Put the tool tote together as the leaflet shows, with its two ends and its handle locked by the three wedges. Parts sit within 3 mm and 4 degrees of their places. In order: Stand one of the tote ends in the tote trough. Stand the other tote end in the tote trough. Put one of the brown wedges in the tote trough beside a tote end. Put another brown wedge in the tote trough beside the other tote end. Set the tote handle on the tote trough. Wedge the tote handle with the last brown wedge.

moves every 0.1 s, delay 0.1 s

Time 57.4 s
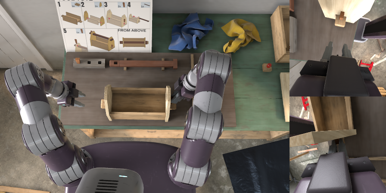C573 R526821341458587475500528596011e546706332 L429820340540591499499499400034e413702320

R499501501
R499501502
R499501503502500500500
R499503500509500500500
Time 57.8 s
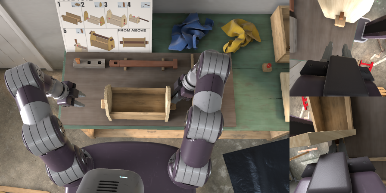C573 R526822341458587474500529596011e546707333 L429820340540591499499499400034e413702320

R499503495514500500500
R500501493511501500500
R500500495503500500500
hold
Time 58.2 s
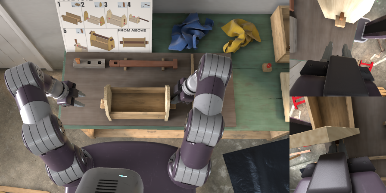C573 R525823341458590487501514599011e546705329 L429820340540591499499499400034e413702320

hold
R500500498504500500500
R500501496508500500500
R500503495509500500500
